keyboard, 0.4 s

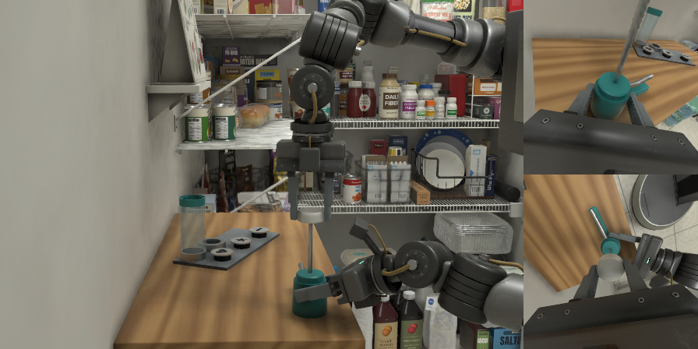R 81 239 1017, 0 100 0, 99 0 -15, 45. L 85 373 1016, -78 37 50, 54 0 84, 58. Camera 415, 0 17 99, 100 0 0

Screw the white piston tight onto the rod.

R> a1 s1 e44 x10 L> x10
